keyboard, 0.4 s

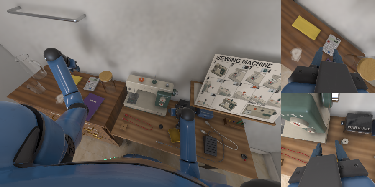R 241 720 366, -3 84 54, 100 1 3, 46. L -471 528 595, -9 87 49, 98 0 18, 36. Base. Camera 886, 0 81 59, 100 0 0

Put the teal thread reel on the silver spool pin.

R> d61 f54 s1 e6 l1
